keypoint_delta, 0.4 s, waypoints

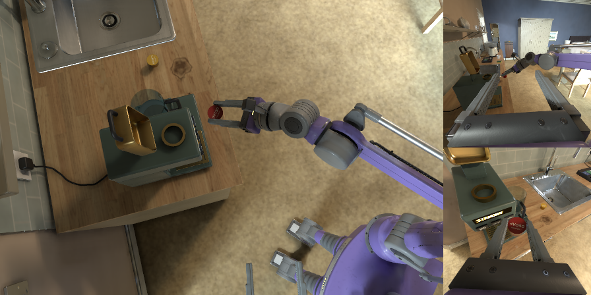R -19 831 260, -79 56 24, 28 0 96, 40. L 95 644 -103, -5 7 100, 99 -9 5, 80. Camera 1078, 0 98 20, 100 0 0

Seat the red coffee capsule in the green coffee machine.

R471440479500498495492499488 L500500500
